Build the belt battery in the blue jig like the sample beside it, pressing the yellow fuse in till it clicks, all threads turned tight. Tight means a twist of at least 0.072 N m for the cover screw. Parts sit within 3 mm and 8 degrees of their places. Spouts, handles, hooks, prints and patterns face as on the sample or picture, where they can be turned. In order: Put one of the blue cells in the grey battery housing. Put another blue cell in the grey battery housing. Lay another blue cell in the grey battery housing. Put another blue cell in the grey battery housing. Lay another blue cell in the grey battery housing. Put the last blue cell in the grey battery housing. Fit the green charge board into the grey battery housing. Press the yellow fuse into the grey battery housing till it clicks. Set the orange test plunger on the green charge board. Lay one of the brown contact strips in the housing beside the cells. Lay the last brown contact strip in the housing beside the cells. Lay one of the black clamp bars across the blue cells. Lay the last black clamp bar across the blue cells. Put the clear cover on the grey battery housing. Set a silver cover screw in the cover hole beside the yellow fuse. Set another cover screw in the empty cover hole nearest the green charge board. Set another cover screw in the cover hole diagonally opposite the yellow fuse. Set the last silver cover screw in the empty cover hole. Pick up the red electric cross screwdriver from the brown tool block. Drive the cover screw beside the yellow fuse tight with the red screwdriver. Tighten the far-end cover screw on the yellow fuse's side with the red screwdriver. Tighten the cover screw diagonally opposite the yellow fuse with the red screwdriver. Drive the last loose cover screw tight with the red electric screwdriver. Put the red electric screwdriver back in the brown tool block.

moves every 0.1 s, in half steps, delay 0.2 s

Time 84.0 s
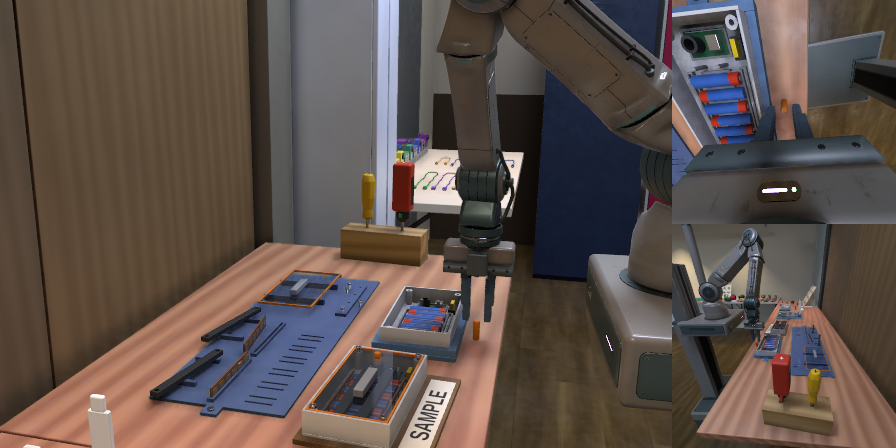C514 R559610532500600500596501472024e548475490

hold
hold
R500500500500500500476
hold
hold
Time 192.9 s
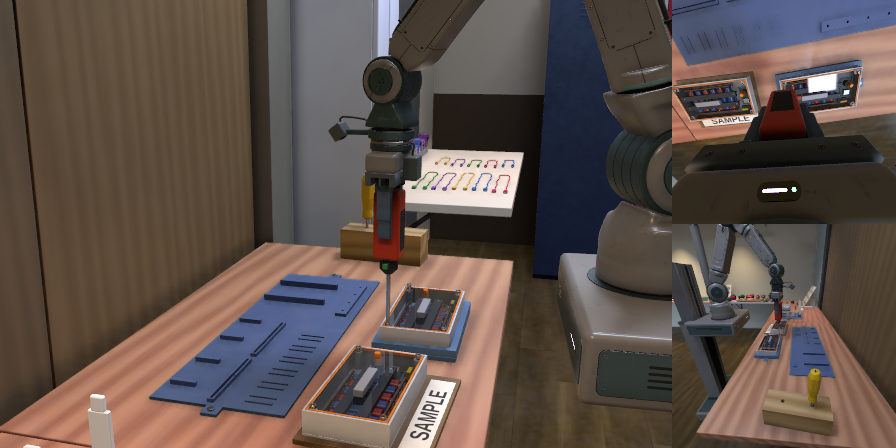C514 R522568522499600501535500594042e575448488

hold
hold
R500510500500500500500
R500502500500494500500
R500498500500492500500
R500492500500492500500
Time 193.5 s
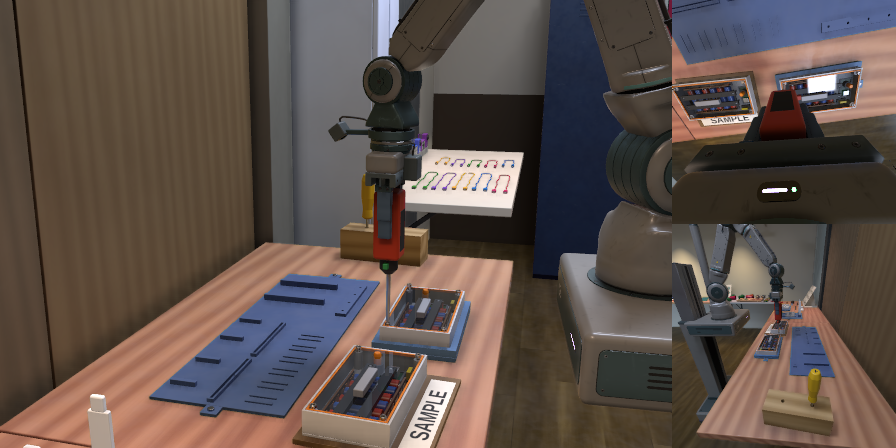C514 R522568522499600501534500594042e576448488

R502482499
R503476501
R501482502
hold
hold
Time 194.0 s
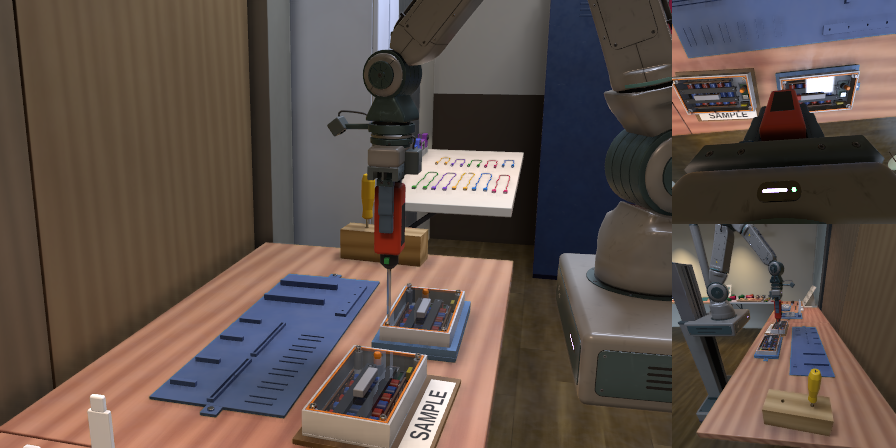C514 R522565522500600501530500596042e578447488

hold
R503488505
R504478516500502500500
R513478543500504500500
R521482571500504500500
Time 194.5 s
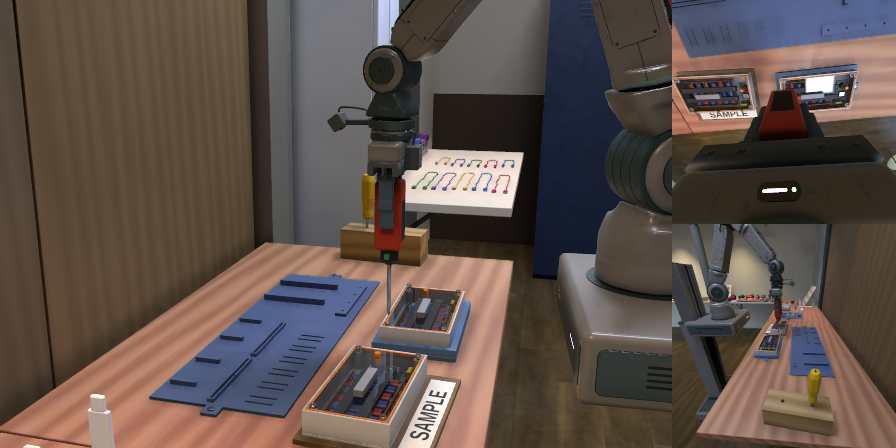C514 R522564522500600501530500596042e579447488

R526488593500504500500
R531496602500504500500
R531502602500504500500
R530504603
R530506595500504500500
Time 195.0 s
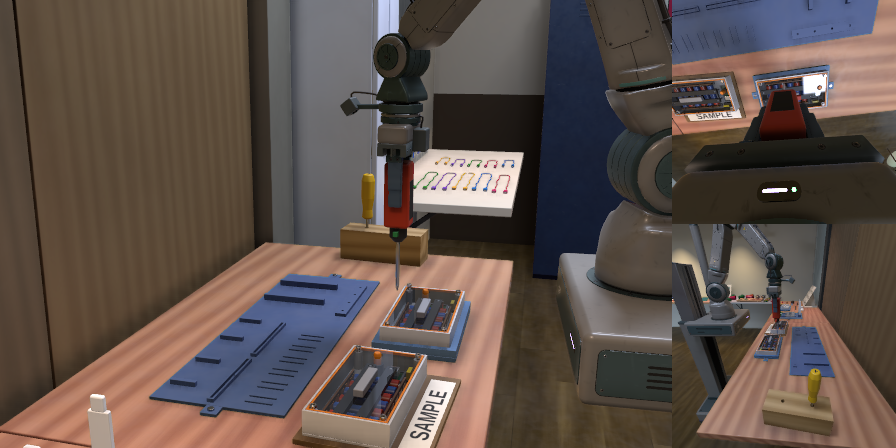C514 R529560545500600500533500594042e578448496

R526510584500504500500
R519512558502504499500
R511512533
R504506511
hold
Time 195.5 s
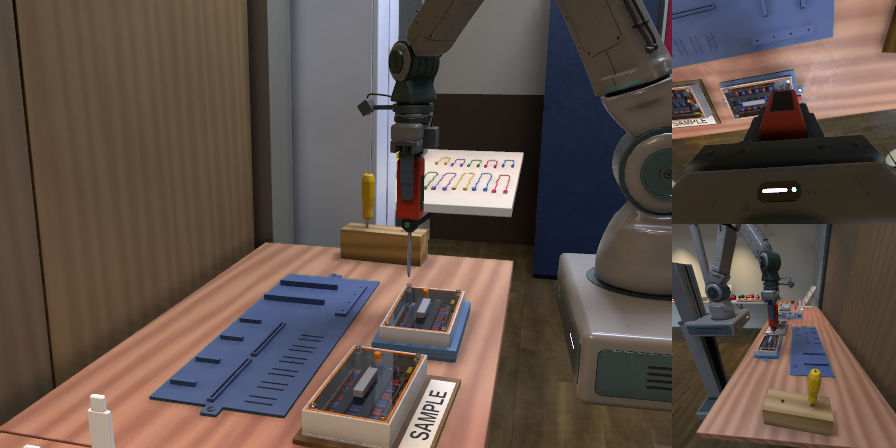C514 R536563565500600500536500593042e572451504

hold
R500506500
R498512501
R498516501
R499516498
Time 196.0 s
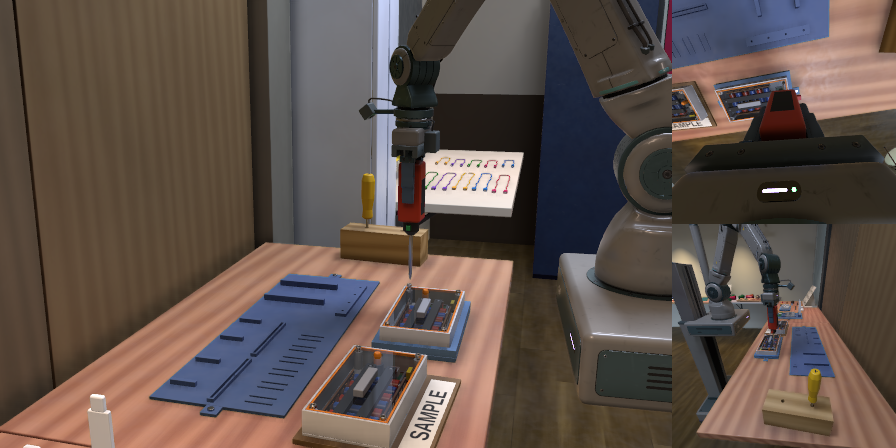C514 R536565567500600501536499593042e571452506

R501516497e487506501
R502518499
hold
R500520500
hold
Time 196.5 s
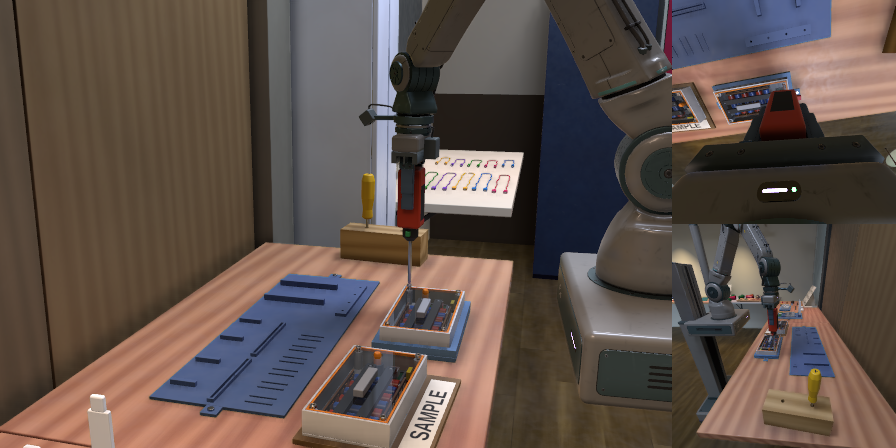C514 R536567567500600501536500593042e568453506

hold
hold
hold
hold
hold
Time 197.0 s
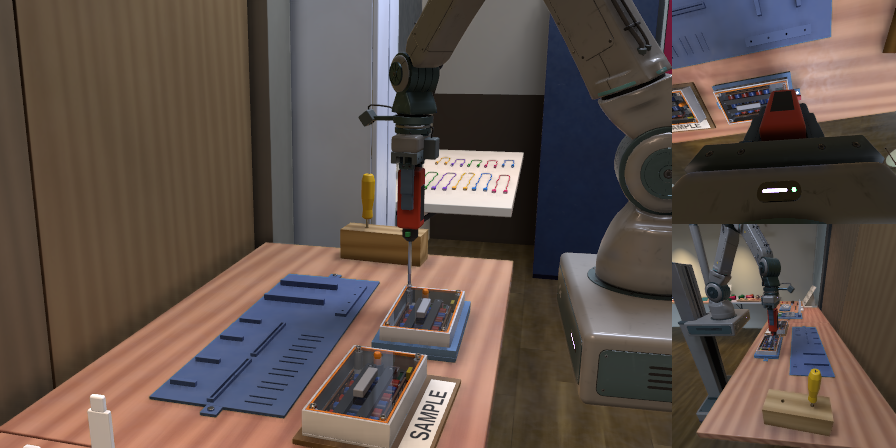C514 R536567567500600500536500593042e568453506

R500520500
hold
hold
hold
hold
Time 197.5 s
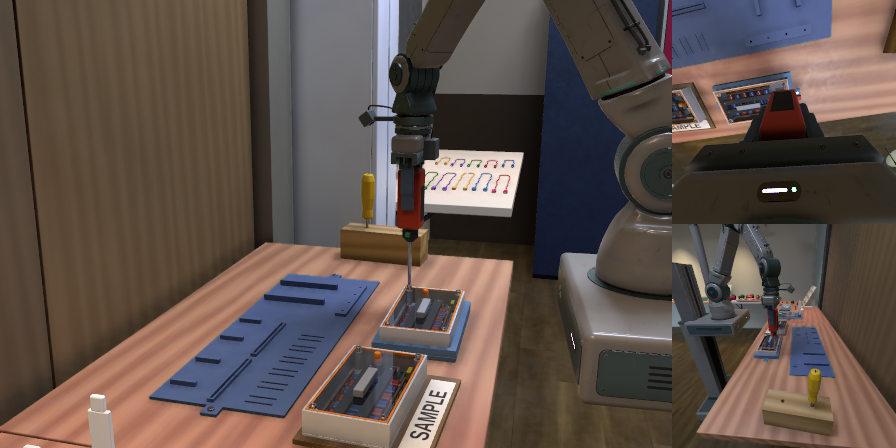C514 R536567567500600500536500593042e568454507

hold
hold
R502518499
hold
R500518500
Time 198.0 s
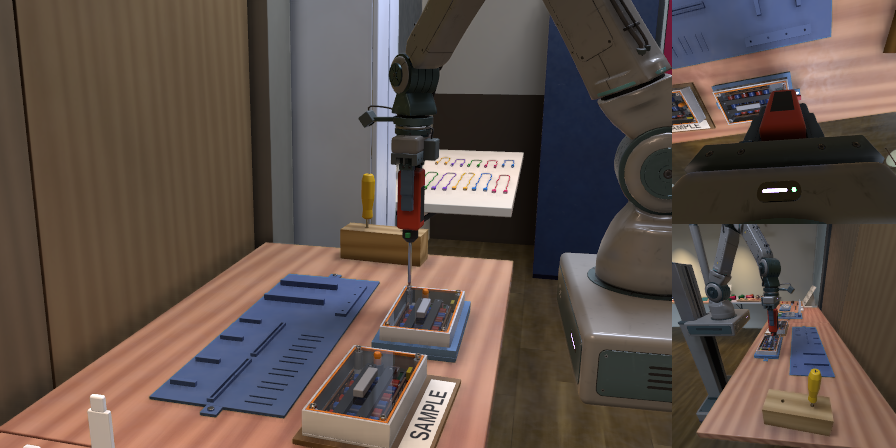C514 R536568567500600500536500593042e568454507

hold
R500518500
hold
hold
R502518499
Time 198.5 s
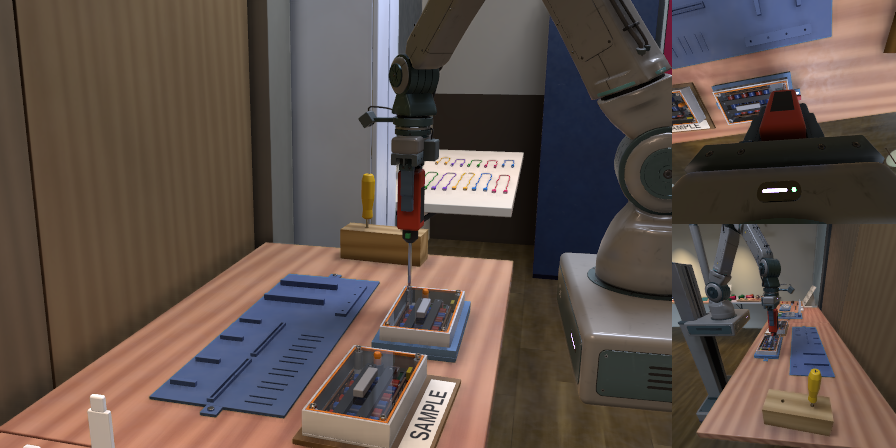C514 R536568567500600500536500593042e568454507

hold
hold
R500516500500502500500
hold
hold
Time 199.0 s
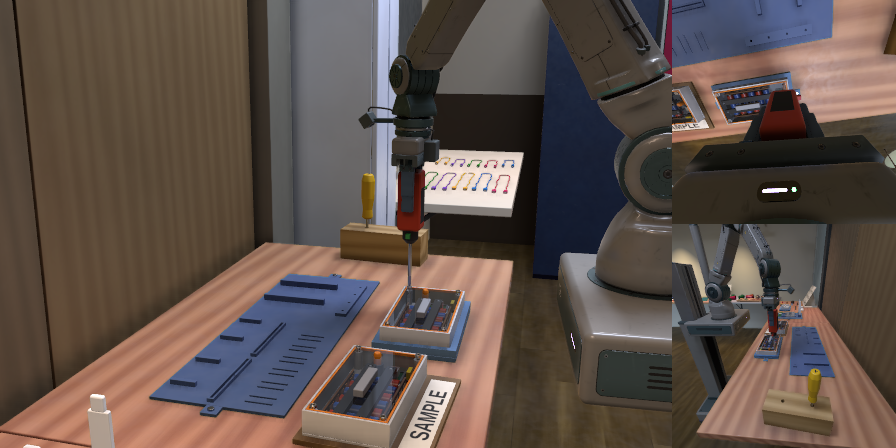C514 R536568567500600500535500594042e568454507

hold
hold
R500510500500498500500
R500502500500494500500
R500498500500492500500
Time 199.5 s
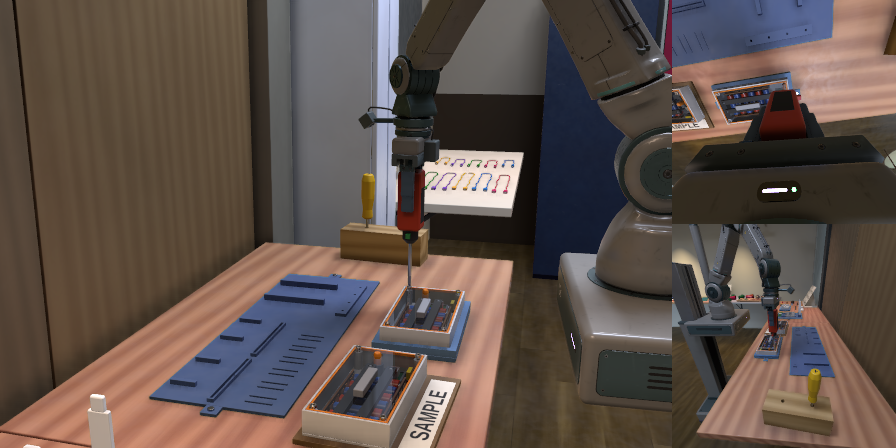C514 R536568567500600500535500594042e568454507

R500494500500492500500
R500482500
R500474500
R502482499
hold
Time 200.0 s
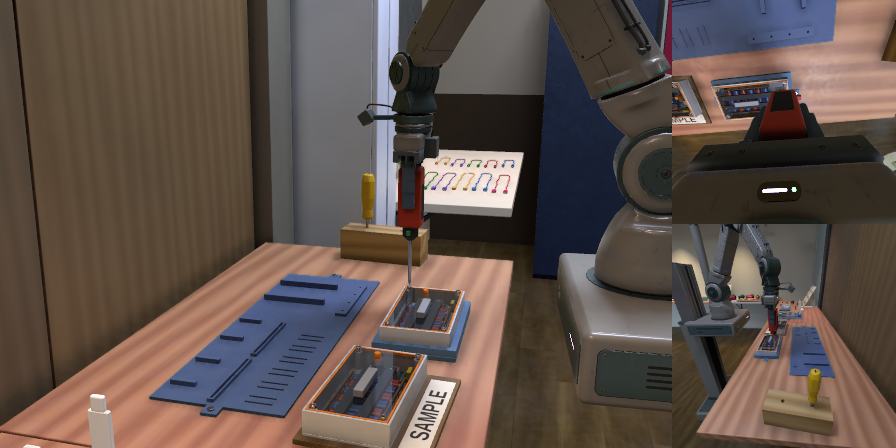C514 R536566567500600500530500596042e569453507

hold
hold
R500488504
R499478514
R503474542500502500500
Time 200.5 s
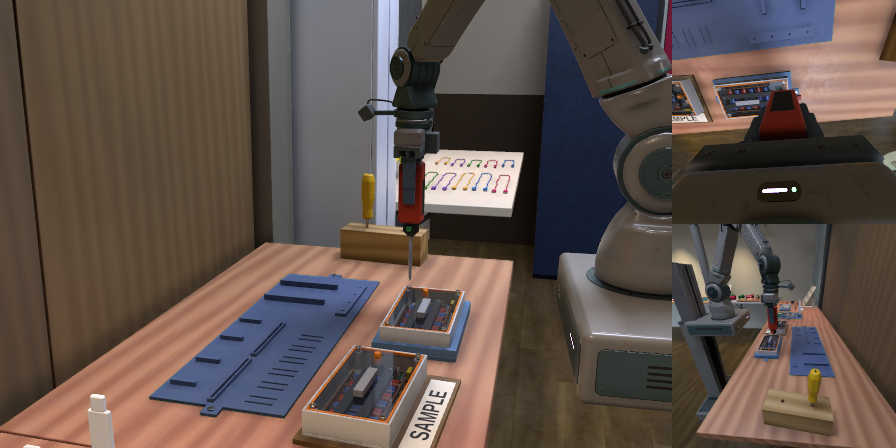C514 R536564567500600500530500595042e571452506

R505476571
R506482593500502500500
R506488602
R505492605503502501500
R505492605503504501500
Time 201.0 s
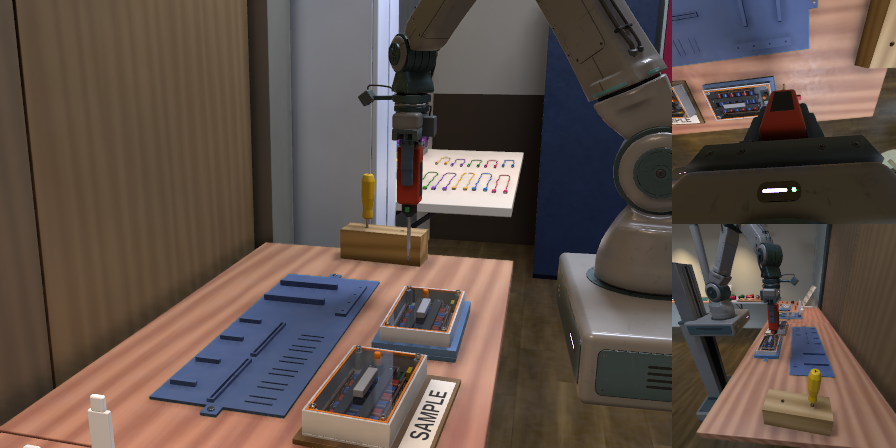C514 R537558587500600500531500595042e567457516

R505494605500504500500
R508494605e477552570
R508494605500502500500e484556571
R505494605503504501500
R506494606
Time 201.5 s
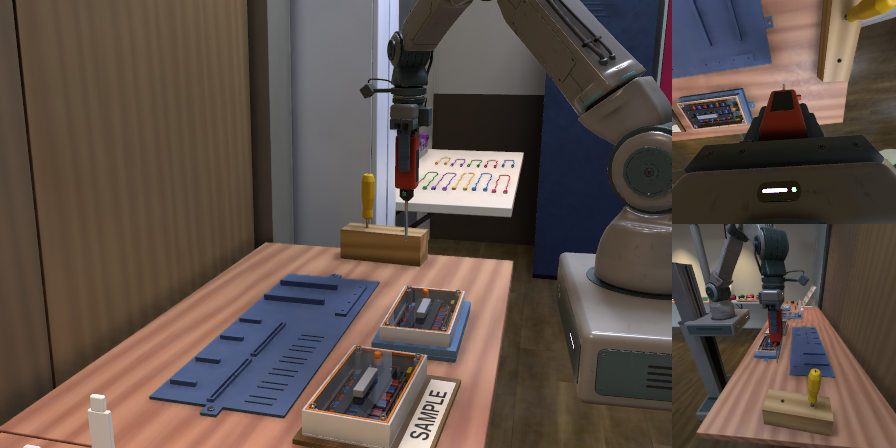C514 R539557613500600500533500594042e562467531

R508496605501502502500
R506500597500502500500
R505502587
R502504561503502501500
R502506533
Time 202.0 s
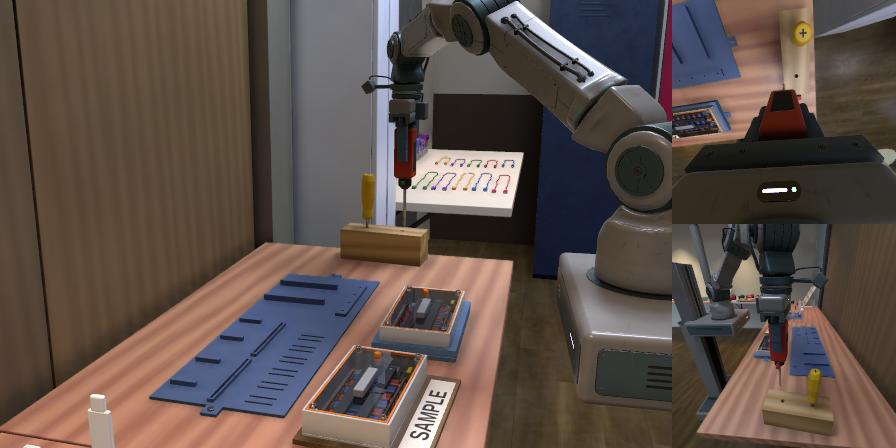C514 R541557642501600499535500594042e564492558

R500502512
hold
hold
R500498500
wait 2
R499504498
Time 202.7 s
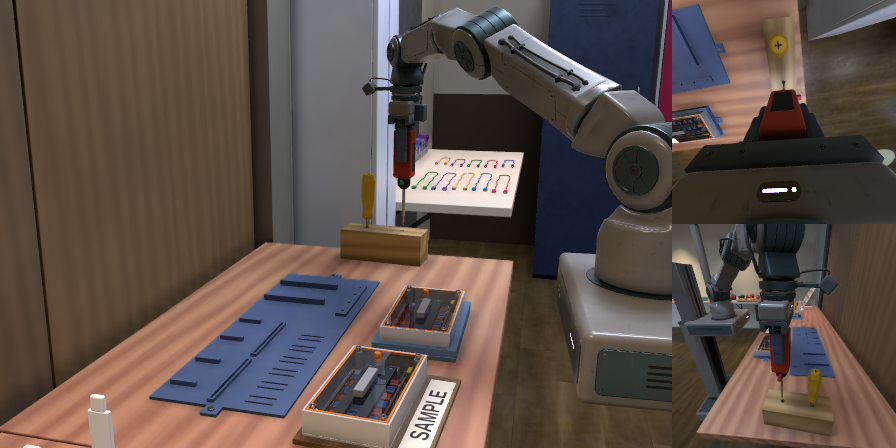C514 R541558647500600501536499593042e566497562

R496512497
R497520499
R499522498
R500524500
R500526500
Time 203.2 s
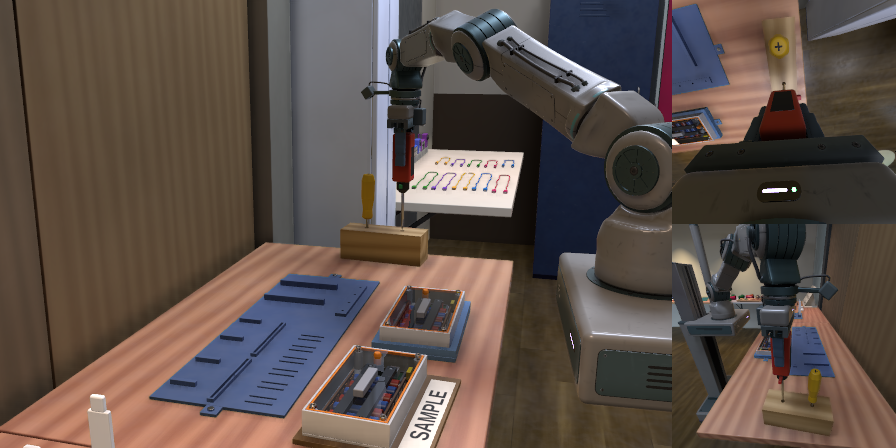C514 R541562647500600501536499593042e565498562

R500532500
R502538499
R502542499
R500540500
R500530500
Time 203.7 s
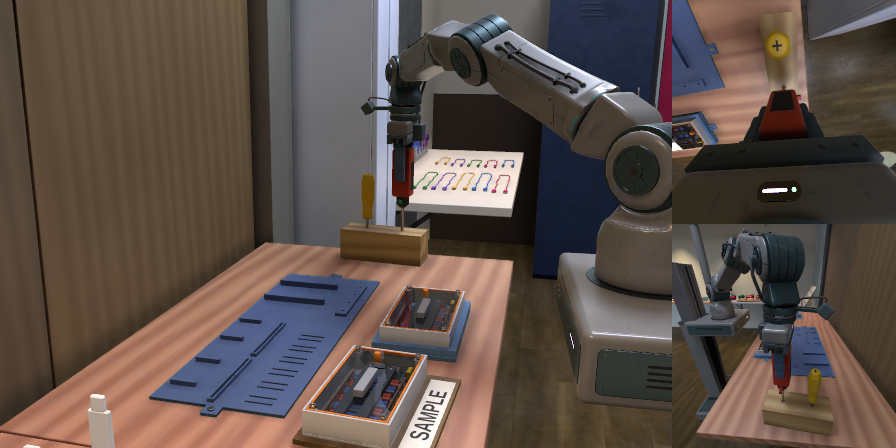C514 R541570647500600501536499593042e564500562

R500516500
R502506499
hold
hold
hold
